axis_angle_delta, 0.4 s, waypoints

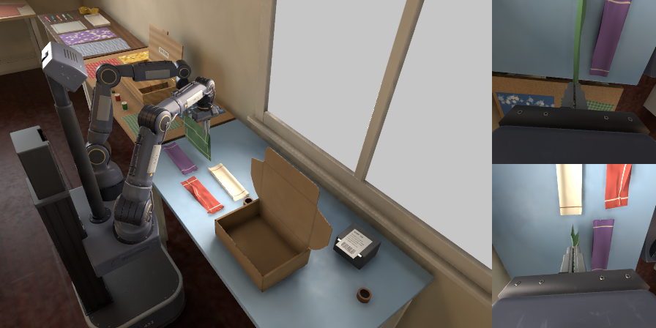R 503 15 175, 0 0 -100, -100 -1 0, 2. L 500 203 175, 0 0 -100, -100 -1 0, 2. Base. Camera -148 -1155 1070, 47 62 -63, 81 -58 3

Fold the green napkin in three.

right position: 0.0 0.0 0.0; gripper: 0.3
left position: 0.0 0.0 0.0; gripper: 0.3
base: 0.0 0.0 0.0
